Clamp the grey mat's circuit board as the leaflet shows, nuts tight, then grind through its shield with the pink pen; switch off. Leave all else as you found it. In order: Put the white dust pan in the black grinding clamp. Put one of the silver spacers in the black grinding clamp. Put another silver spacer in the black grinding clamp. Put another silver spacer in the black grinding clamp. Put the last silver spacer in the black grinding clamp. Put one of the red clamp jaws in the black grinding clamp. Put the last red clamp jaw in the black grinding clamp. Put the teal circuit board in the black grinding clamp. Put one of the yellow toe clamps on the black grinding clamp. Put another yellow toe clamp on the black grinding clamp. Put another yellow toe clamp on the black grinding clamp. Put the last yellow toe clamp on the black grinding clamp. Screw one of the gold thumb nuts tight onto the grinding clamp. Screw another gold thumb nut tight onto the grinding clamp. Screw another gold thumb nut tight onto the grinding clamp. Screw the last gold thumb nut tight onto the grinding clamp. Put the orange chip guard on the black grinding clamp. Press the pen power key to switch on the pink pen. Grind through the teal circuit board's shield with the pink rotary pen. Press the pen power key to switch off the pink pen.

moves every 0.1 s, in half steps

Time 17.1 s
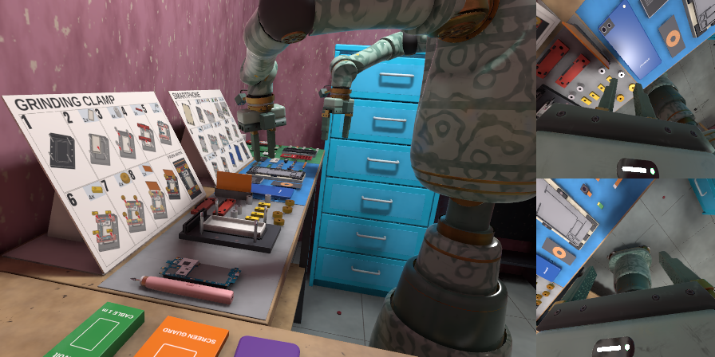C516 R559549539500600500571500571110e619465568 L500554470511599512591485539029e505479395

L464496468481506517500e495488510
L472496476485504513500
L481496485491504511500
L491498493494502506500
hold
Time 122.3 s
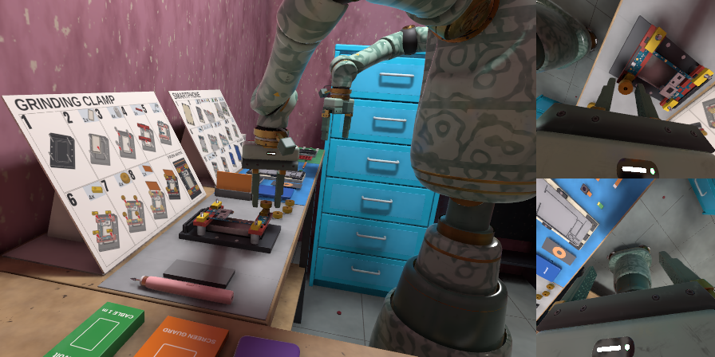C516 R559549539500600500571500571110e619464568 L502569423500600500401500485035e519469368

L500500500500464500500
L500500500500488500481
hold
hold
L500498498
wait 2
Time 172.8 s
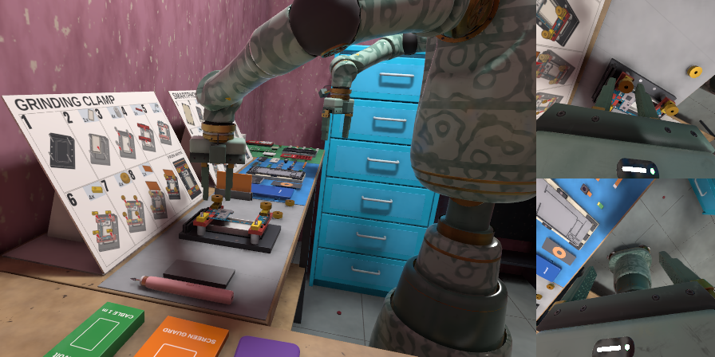C516 R559549539500600500571500571110e619464568 L476569429500600500598500520035e516485375

L502498500500384500500e506512498
L502500500500384500500
L502500498500382500500
L500498498500382500500
L500498500500384500500
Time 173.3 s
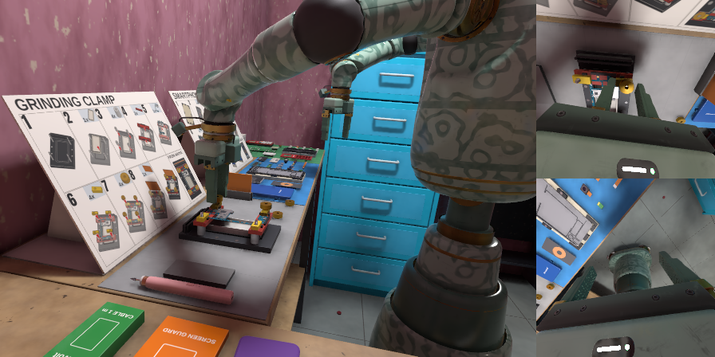C516 R559549539500600500571500571110e619464568 L476568429500600501527499596035e517487375

L500500502498384500500
L502500500498384500500
L502500500500384500500
L502500500500382500500
L502498500500384500500
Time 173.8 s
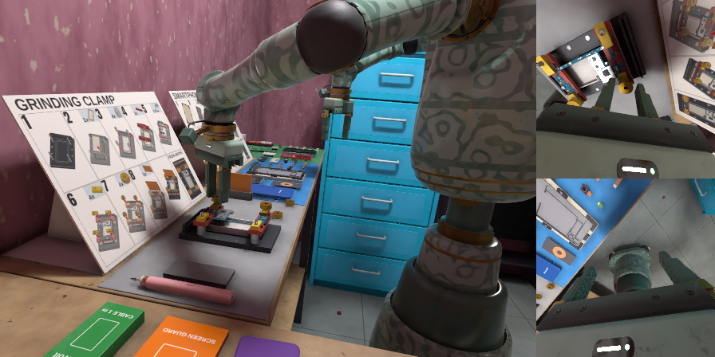C516 R559549539500600500571500571110e619464568 L476569429500600500426500568035e518491375

L500498500500382500500e512526499
L500500500500382500500
L502500500500384500500
L502500500500384500500
L500500500500384500500
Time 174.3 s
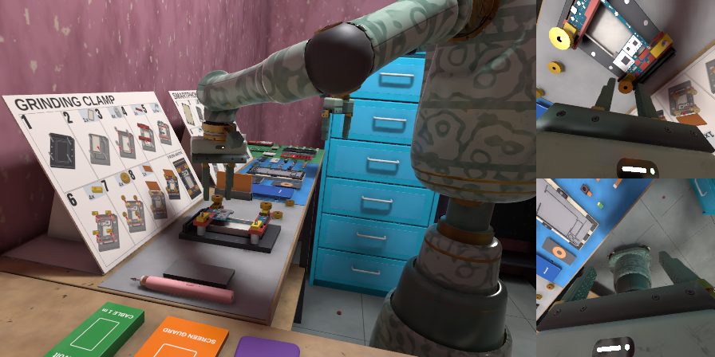C516 R559549539500600500571500571110e619464568 L476569429500600501406500465035e522497374

L502500500498386498500
L502498500498406498500
L500500500500434500500
L500500500500466502500
L502500500500488500481
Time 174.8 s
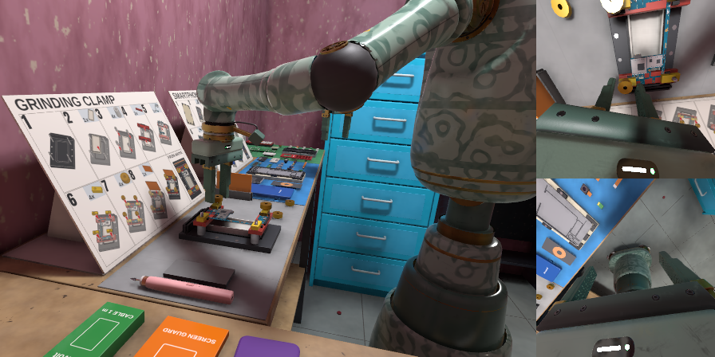C516 R559549539500600500571500571110e619464568 L476569429500600500445500416033e524503376

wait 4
L500498500500500500490
hold
hold
L500498498500550500500
L500498498500598500500
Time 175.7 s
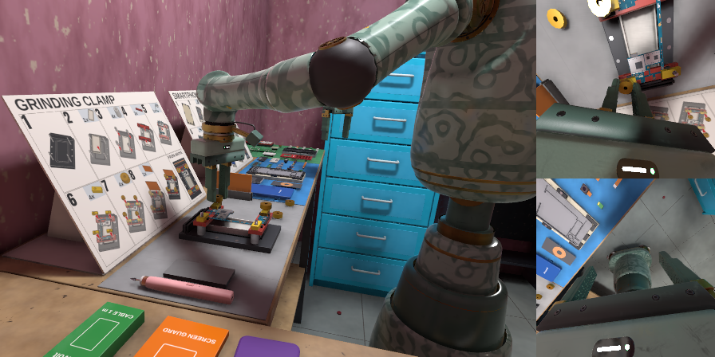C516 R559549539500600500571500571110e619464568 L476569429500600500426500432022e524502375

L500498498500616500500
L500498500500618500500
L500498500500618500500
L500498500500616500500
L500498498500618500500
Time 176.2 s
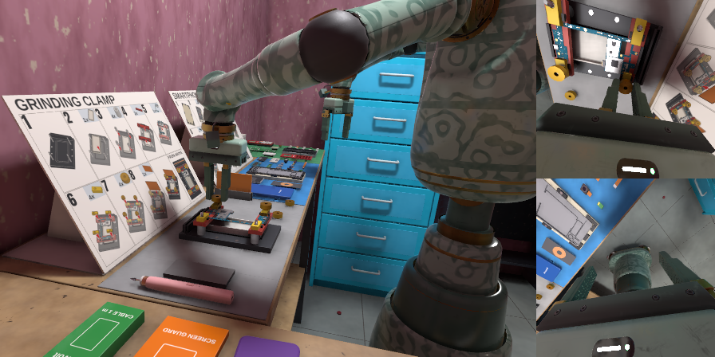C516 R559549539500600500571500571110e619464568 L476569429500600500406500535022e520493375

L500498498502618500500
L500498500502616500500
L502498500500616500500
L502498498500616502500
L502498498500616502500
